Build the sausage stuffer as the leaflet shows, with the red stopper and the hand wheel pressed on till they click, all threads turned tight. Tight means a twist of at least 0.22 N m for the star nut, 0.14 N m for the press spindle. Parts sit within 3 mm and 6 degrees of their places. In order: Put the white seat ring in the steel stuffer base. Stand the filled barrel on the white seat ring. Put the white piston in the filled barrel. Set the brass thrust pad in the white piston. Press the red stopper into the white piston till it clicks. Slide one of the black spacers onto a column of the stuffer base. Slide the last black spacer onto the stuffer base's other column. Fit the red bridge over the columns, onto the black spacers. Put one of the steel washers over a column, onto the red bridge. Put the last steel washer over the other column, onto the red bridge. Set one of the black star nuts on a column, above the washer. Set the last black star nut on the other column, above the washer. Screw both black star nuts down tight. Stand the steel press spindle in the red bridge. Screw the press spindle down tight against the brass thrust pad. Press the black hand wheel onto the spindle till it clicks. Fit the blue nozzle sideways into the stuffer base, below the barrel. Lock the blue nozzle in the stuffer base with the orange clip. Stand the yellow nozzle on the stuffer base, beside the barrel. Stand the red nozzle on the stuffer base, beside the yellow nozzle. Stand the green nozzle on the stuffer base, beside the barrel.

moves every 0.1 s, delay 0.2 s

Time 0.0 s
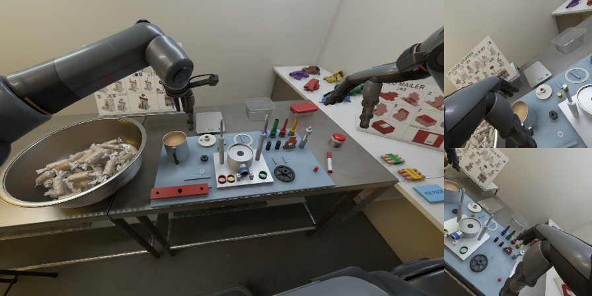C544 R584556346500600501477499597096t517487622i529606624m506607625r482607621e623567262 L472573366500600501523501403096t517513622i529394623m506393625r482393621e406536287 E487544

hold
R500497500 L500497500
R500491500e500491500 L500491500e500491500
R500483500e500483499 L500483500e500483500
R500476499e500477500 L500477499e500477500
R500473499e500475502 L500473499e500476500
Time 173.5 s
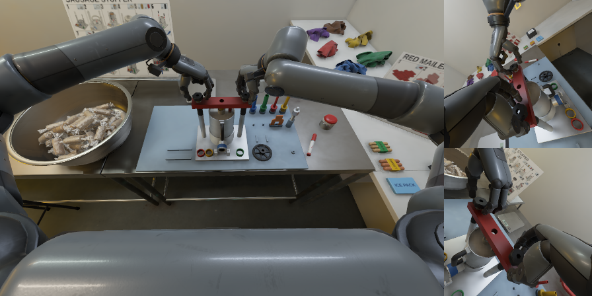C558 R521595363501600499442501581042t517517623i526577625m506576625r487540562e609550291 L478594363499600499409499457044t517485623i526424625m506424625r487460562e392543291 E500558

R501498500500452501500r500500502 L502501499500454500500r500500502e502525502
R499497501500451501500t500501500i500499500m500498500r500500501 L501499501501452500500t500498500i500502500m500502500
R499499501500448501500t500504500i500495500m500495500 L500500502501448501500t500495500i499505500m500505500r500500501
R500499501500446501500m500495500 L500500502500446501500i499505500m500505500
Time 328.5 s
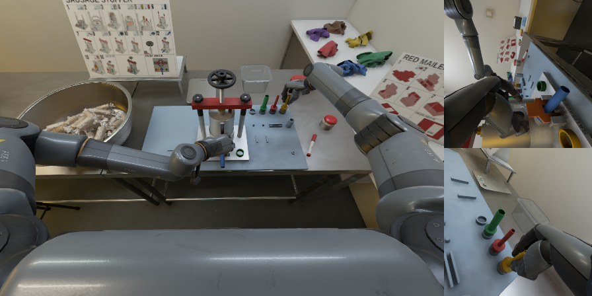C558 R582639406501600500448500585006t517534623i524556624m506557624r487540561e592571300 L499630337500570571402515485025t517482624i526425625m506456575r487460566e394563290 E500558

R498465492500499500500r500501497 L460480492499500500500
R494458485500498500500 L452484500497500500500e471466463
R490455477500497500500e532481478 L449490509493500500500
R484457470r500501499e533480474 L448493517488500500500
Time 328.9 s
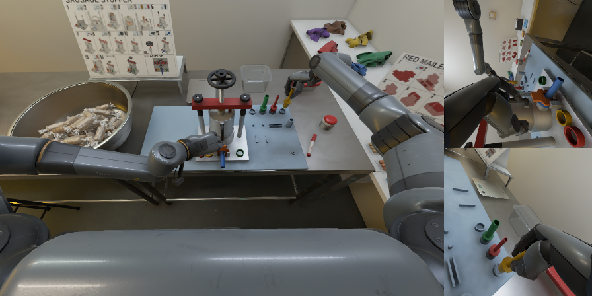C558 R581625403501600500447500585006t517534623i524556624m506557624r487541558e601567295 L484622334500571570402515485025t517482624i526425625m506456575r487460566e382552278 E500558

R479464466499498501500 L450493520484500501500
R476472466499497501500 L454490521483500501500
R476479469 L460488519485500500500
R473483468500498500500 L462485519485500499500
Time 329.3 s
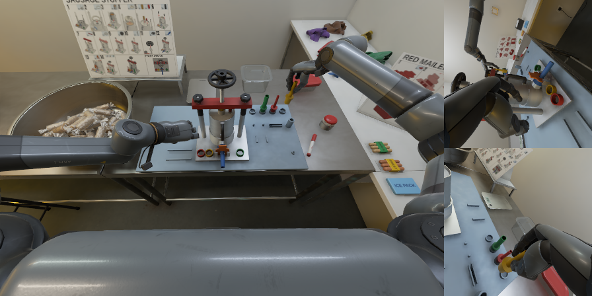C558 R573608390500600501444500583006t517534623i524556624m506557624r487542557e613560285 L462619341500584554402511483025t517482624i526425625m506456575r487460566e377537267 E500558

R469485464500497500500 L460480520484500500500e507470501
R465486461499497501500 L457474521482500501500e505481501
R463489460499497501500 L455472519481499501500e505490504
R461491460499497500500 L458469519481499501500
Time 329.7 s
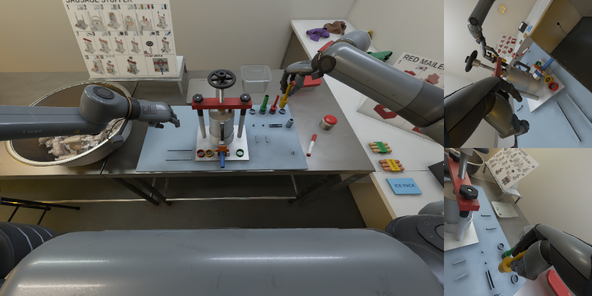C558 R560602375500600501441499581006t517534623i524556624m506557624r487542557e618556277 L445611349501594533402508481025t517482624i526425625m506456575r487460566e379525266 E500558

R460492462 L462468519482500501500
R460494463500498501500 L468471517484500501500
R460496464500497501500 L476477512487500501500
R458497464499497500500 L485485507492500501500
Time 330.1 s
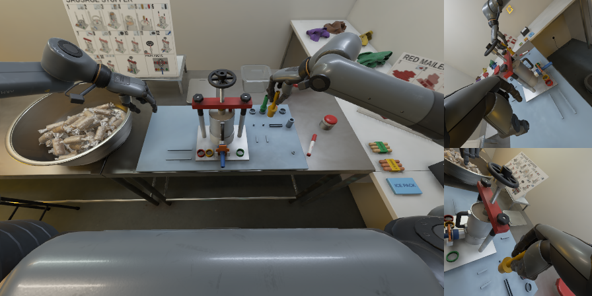C558 R543598358500600501438499579005t517535623i524555623m506558624r487542557e621554273 L429597355501600508402503479025t517482624i526425625m506456575r487460566e383522270 E500558

R457498465499497500500 L494493503
R454498466500497500500
R453500469500497500500 L500501500
R452502474499497501500i500496499r500501499
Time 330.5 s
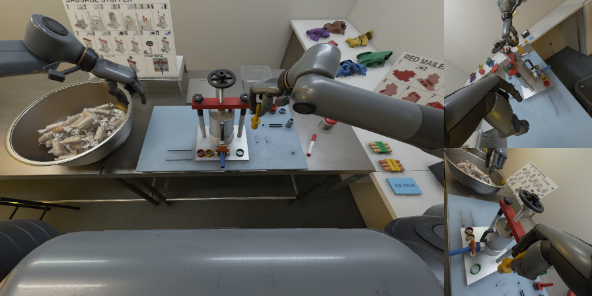C558 R524597343500600501435499576005t517535623i524555623m506558624r487542557e618558277 L425593357500600501402500479025t517482624i526425625m506456575r487460566e384521273 E500558

R450504480499497501500
R448508487500497500500
R449515496500497500500e462519532
R455525504500498500500e464518525
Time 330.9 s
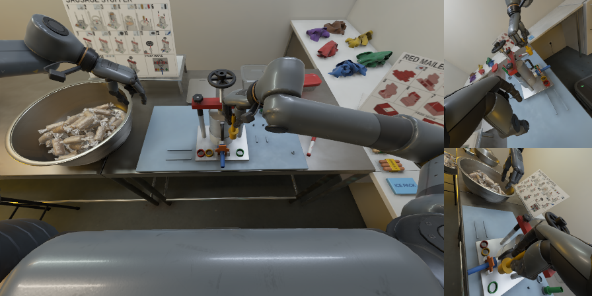C558 R503598333499600500432499573005t517535623i524555624m506558624r486543556e606567290 L425593357500600501402500479025t517482624i526425625m506456575r487460566e384521273 E500558

R464537508500498500500
R475546510500497501500
R486550509501497501500
R494547506501498501500
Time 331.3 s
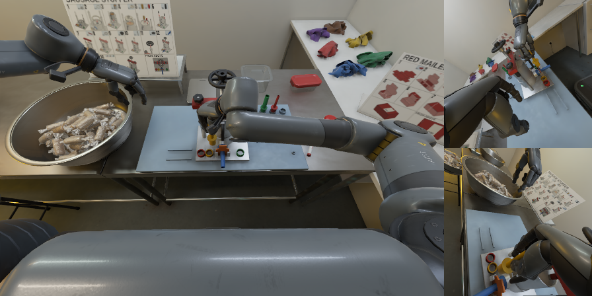C558 R487613336500600500429500570005t517535623i524555624m506558624r486543556e593576298 L425594357500600501402500479025t517482624i526425625m506456575r487460566e385521273 E500558

R499537502
R501524501500499500500
R501511500
R500503500
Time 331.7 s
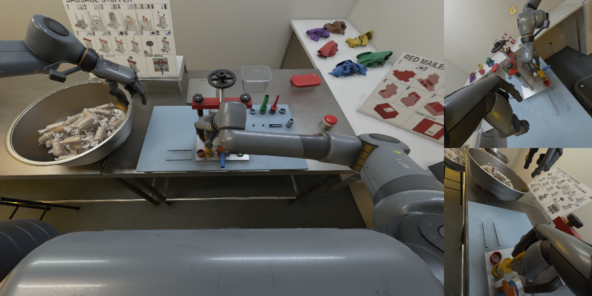C558 R484629337499600500427499569005t517535623i524555624m506558624r486543556e590583295 L425594357500600501402500479025t517482624i526425625m506456575r487460566e384521273 E500558

hold
hold
R501500500501500501500
R502501499503500503500m500492496
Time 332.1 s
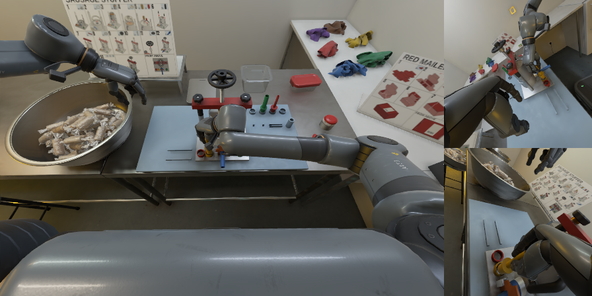C558 R484630337500600500427500569005t517535623i524555624m506558624r486543556e590583295 L425594357500600501402500479025t517482624i526425625m506456575r487460566e384521273 E500558

R502503499504500504500
R501504499
R500505499
R500505500
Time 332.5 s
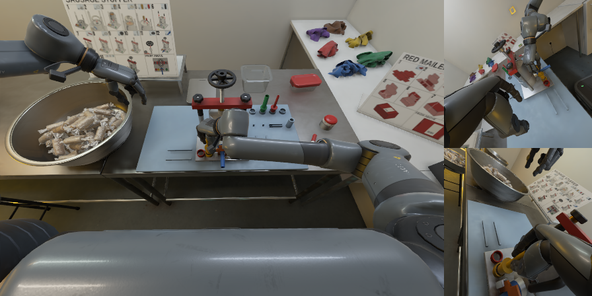C558 R485631337496600504427494568005t517535623i524555624m506558624r486543556e592585292 L425594357500600501402500479025t517482624i526425625m506456575r487460566e384521273 E500558

R500504500
R500504500
R500505500
R500506500
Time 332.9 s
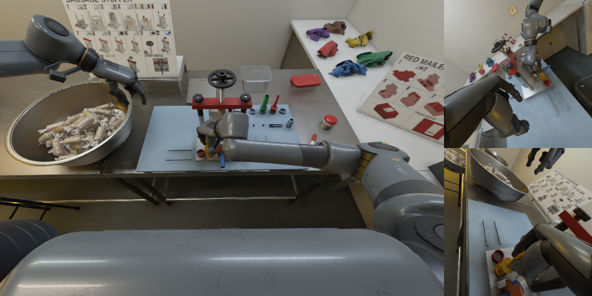C558 R485633337496600504427494568005t517535623i524555624m506558624r486543556e592586292 L425594357500600501402500479025t517482624i526425625m506456575r487460566e384521273 E500558

R500505500t500507498i500498499m500495498
R500504500t500501500i500499500m500499500e500499501
R500503499t500499500i500501500m500501500e500498501
Rt500499500i500502500m500502500
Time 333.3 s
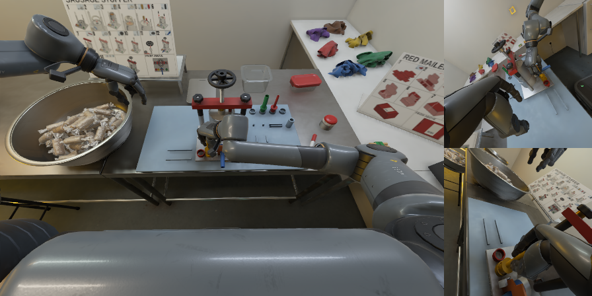C558 R485635337496600504427494568006t517534623i524556624m506558625r486543556e591587291 L425594357500600501402500479025t517482624i526425625m506456575r487460566e384521273 E500558

Rt500498500i500503500
Rt500498500i500503500m500502500
Rt500493500i501510500m500508499r500499503
Rm500507500r500499505
